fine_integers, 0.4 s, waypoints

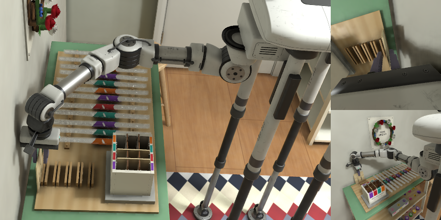R 852 256 121, 4 0 -100, 100 -2 4, 20. Base. Camera 688 1304 1366, -13 -71 -69, -99 6 13
85228,25612,12085,22227,21814,363,2040,0,0,0

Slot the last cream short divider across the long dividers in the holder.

85251,25626,12084,22227,21818,373,40,-15,-9,-1
